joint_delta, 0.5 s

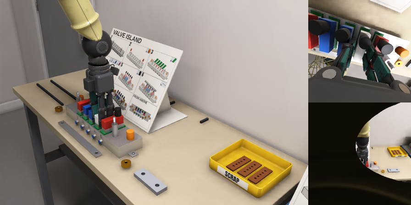R joints 152 4 -12 128 5 -24 -9, 562 -328 87, 0 1 -100, -14 -99 -1, 28. Torso joints 605. Camera 17 -1045 570, 66 60 -45, 67 -74 0

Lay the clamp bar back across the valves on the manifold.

R548491495495492446497504
